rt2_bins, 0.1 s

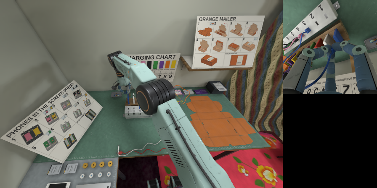R 579 238 192, -6 -15 -99, 92 37 -11, 1, tips 0 -4 146, 14 7 143, -3 5 146. Base. Camera 56 201 695, 70 -8 -71, -12 -99 0

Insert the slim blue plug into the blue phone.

0 134 127 123 128 128 128 206 128 128 128 128 128 128 128 128 128 128 128 128
